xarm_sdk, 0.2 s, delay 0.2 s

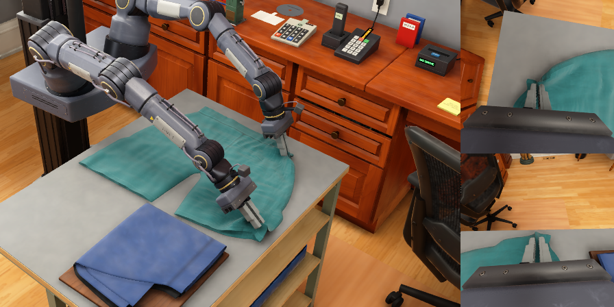R 842 -288 42, 75 -2 -66, -3 -100 0, 8. L 755 46 30, 39 -1 -92, -4 -100 0, 4. Base. Camera 1320 -1353 1189, -37 69 -62, 86 51 6
right.set_servo_cartesian([841.5, -287.5, 41.6, -179.7, -48.5, -2.1])
right.set_gripper_position(59)
left.set_servo_cartesian([755.5, 45.6, 29.6, -179.9, -22.7, -2.2])
left.set_gripper_position(34)
base.move(0.0, 0.0, 0.0)

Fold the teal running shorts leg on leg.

right.set_servo_cartesian([817.7, -287.2, 79.7, -179.6, -50.1, -2.3])
right.set_gripper_position(41)
left.set_servo_cartesian([741.3, 46.7, 53.4, -179.9, -24.2, -2.2])
left.set_gripper_position(0)
